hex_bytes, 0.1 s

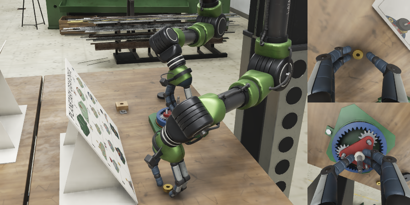R 86 548 1191, 0 100 0, -75 0 66, 18, tips 0 -18 145, 12 17 147, -12 17 147. L 37 605 829, 0 100 0, -72 0 69, 35, tips 0 27 145, 12 -26 147, -12 -26 147. Base. Camera 622, 0 41 91, 100 0 0

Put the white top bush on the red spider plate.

800800800800800800D5A8007F380280081A80180081A801800800800800800800C898007F080080081A80080081F800800800800
